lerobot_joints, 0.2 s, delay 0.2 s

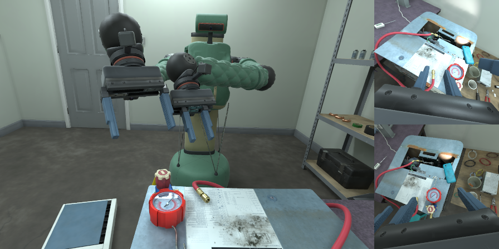R joints 81 15 -32 41 -129 78 -20, 1184 -252 197, 53 31 -79, 50 -86 0, 100. L joints 89 -3 -80 49 -144 80 71, 1108 -134 150, 70 25 -67, 33 -94 -1, 36. Torso joints 459. Camera 1543 -184 336, -94 3 -34, 2 100 4
{"right_j1.pos": 80.6, "right_j2.pos": 15.1, "right_j3.pos": -32.1, "right_j4.pos": 41.5, "right_j5.pos": -129.1, "right_j6.pos": 78.4, "right_j7.pos": -19.7, "right_grip.pos": 91, "left_j1.pos": 89.0, "left_j2.pos": -2.8, "left_j3.pos": -79.5, "left_j4.pos": 48.8, "left_j5.pos": -143.6, "left_j6.pos": 80.3, "left_j7.pos": 71.3, "left_grip.pos": 33, "t1.pos": 458.5}

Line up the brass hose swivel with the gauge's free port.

{"right_j1.pos": 76.9, "right_j2.pos": 16.3, "right_j3.pos": -32.2, "right_j4.pos": 44.4, "right_j5.pos": -129.0, "right_j6.pos": 76.9, "right_j7.pos": -19.2, "right_grip.pos": 91, "left_j1.pos": 87.0, "left_j2.pos": -4.2, "left_j3.pos": -84.0, "left_j4.pos": 46.4, "left_j5.pos": -143.0, "left_j6.pos": 78.3, "left_j7.pos": 76.6, "left_grip.pos": 26, "t1.pos": 460.0}
